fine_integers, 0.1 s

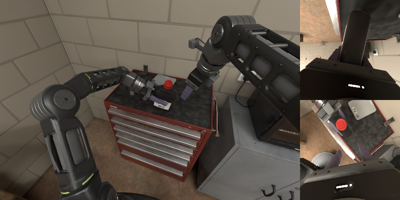R 497 22 263, 35 20 -91, 87 -43 24, 66. L 572 130 126, 16 -86 -48, 96 3 28, 57. Camera 51 30 583, 70 26 -67, 35 -94 0
49688,2222,26338,25573,16709,6434,6611,57203,12956,12615,16059,14011,-6418,5698

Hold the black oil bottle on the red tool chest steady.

49372,5455,27066,26893,15088,6660,6611,55418,10397,12878,16973,13403,-5986,3591
